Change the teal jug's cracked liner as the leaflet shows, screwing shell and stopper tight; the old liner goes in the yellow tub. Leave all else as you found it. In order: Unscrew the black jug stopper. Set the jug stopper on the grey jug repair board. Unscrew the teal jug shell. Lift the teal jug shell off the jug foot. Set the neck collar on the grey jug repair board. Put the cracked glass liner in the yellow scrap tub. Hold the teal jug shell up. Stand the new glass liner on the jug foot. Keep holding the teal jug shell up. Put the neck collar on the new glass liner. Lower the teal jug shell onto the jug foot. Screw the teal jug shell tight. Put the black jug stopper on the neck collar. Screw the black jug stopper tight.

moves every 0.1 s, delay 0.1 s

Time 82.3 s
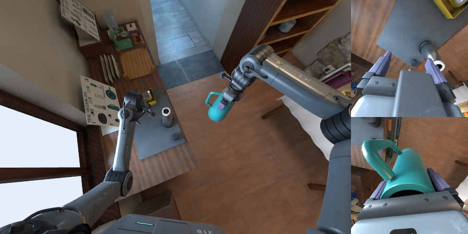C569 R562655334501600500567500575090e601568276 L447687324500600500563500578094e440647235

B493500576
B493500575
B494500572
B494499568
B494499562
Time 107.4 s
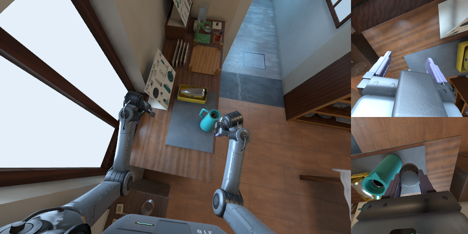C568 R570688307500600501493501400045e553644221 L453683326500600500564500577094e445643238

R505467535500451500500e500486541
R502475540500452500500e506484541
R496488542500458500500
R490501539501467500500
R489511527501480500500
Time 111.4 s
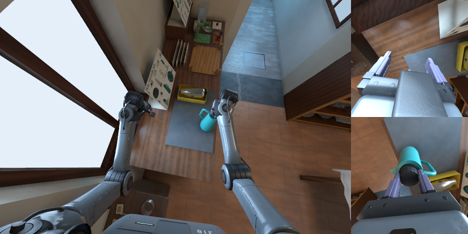C568 R568689334500600500408500539045e563635246 L454683326500600500564500577094e445643238

R500504498500552500500e495493511
R500504498500552500500e494492513
R500504498500552500500e493492512
R500504498500552500500e491491512
R500504498500553500500e491491511
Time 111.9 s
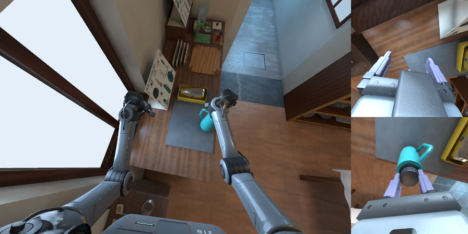C568 R568689334500600500472500596045e561631252 L454683326499600500564500577094e445643238

R500504498500551500500e494495506
R500503498500545500500e496498502
R500503498500537500517e498499500
R500503499500522500500
hold
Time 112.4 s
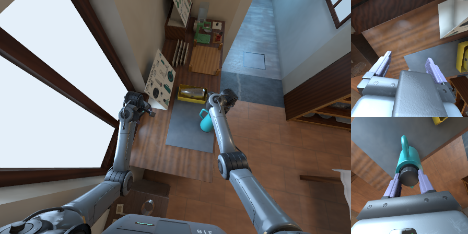C568 R568689334500600500559500581045e558628255 L454683326499600500564500577094e445643238

hold
hold
R499501499
hold
hold
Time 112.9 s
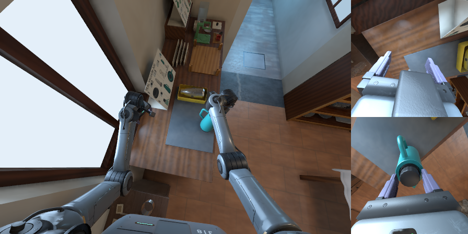C568 R568690334500600500569500572062e558629255 L454683326500600500564500577094e445643238

hold
R500499501500492500500
R500498502500482500500
R500498501500468500500
R500499500500455500500
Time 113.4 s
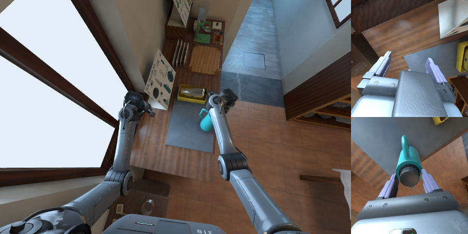C568 R568689335500600500553500585062e559629255 L454683326500600500564500577094e445643238

R500500499500449500500
R500500500500448501500
R500501500500448501500
R500500500500448500500
R500500500500449500500
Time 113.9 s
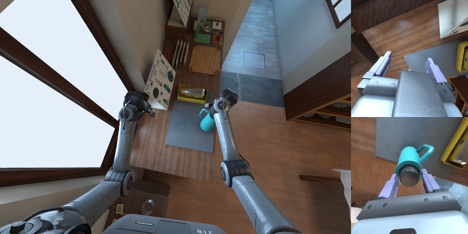C568 R568689335500600500468500595062e562633249 L454683326500600500564500577094e445643238

R500500500500449500500
R500501500500448500500
R500500500500448501500
R500499500500449501500
R500500500501449500500
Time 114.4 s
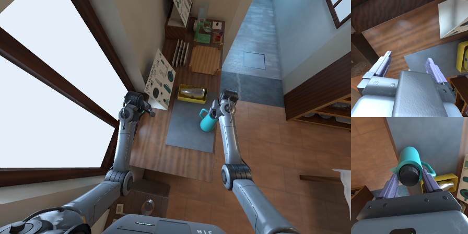C568 R568689335500600500401500513062e563635245 L454683326500600500564500577094e445643238

R500501500500449500500
R500500500500448500500
R500499501500448500500
R500500500500449500500
R500500500500449501500
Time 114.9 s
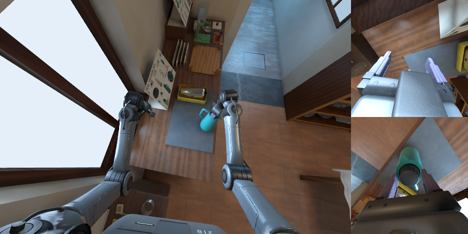C568 R568689335500600500428500430062e564636245 L454683326500600500564500577094e445643238

R500500500500448501500
R500500500500448500500
R500500500500449500460
R500500500500449500460
R500500500500452500460
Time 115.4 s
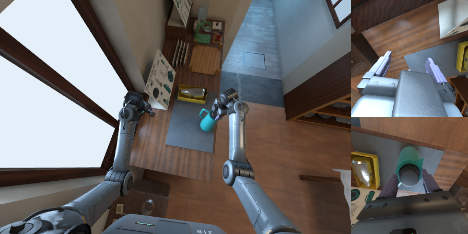C568 R568689334500600500530500405062e565634248 L454683326500600500564500577094e445643238

R500500500500471500500
R500500500500491501460
R500500500500499501460
R500500500500500500490
R500500500500500500490
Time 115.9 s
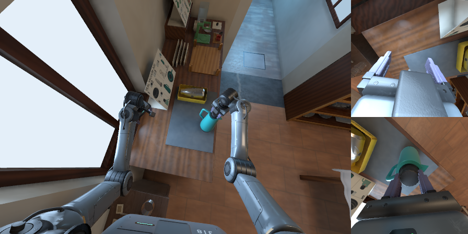C568 R568689334500600500562500422045e566632250 L454683326500600500564500577094e445643238

R500500500500501500490
hold
hold
R500502499500502500500
R500503499500506500500
R500504499500518500500
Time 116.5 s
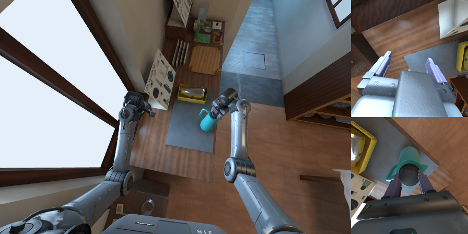C568 R568689334500600500561500421045e566632250 L454683326500600500564500577094e445643238

R500504499500531500500
R500504499500542500500
R500504499500549500500
R500504499500553500500
R500504498500554500500
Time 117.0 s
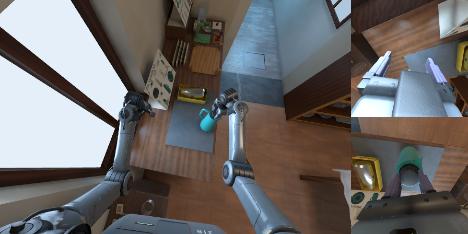C568 R568689335500600500503500400045e564634247 L454683326500600500564500577094e445643238

R500504498500554500500
R500504499500554500500
R500504499500553500500
R500504499500553500500
R500504498500554500500
